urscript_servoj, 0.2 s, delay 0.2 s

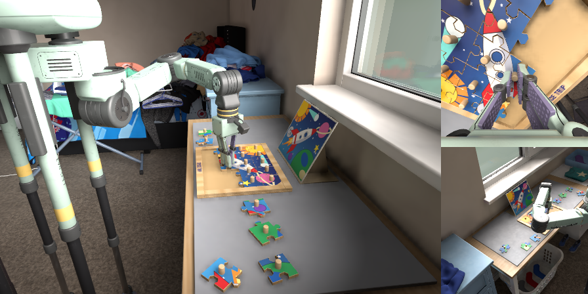R joints -66 99 84 133 80 88 -9, 574 -6 42, 1 0 -100, -85 -52 -1, 9. Torso joints 553. Base. Camera 472 -826 452, 9 91 -41, 99 -11 -3
servoj([-1.1579, 1.7288, 1.4623, 2.3235, 1.3886, 1.5435, -0.1509])
rq_move(236)
set_torso([0.553])
set_base([0.000, 0.000, 0.0000])

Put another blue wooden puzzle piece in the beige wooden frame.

servoj([-1.1577, 1.7279, 1.4651, 2.3238, 1.3907, 1.5421, -0.1507])
rq_move(204)
